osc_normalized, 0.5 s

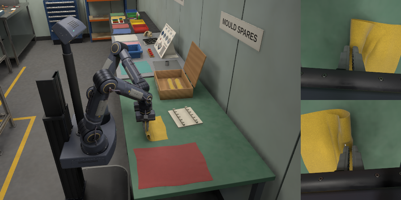R 368 -100 37, 1 0 -100, -100 -5 -1, 6. L 362 17 35, 0 0 -100, 100 5 0, 5. Base. Camera 292 -1295 948, 8 86 -51, 99 -10 -2

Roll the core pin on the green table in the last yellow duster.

[0.180, 0.010, -0.001, 0.000, -0.006, 0.000, 0.95, 0.163, 0.010, 0.000, -0.005, -0.004, 0.001, 0.95, 0.000, 0.000, 0.000]
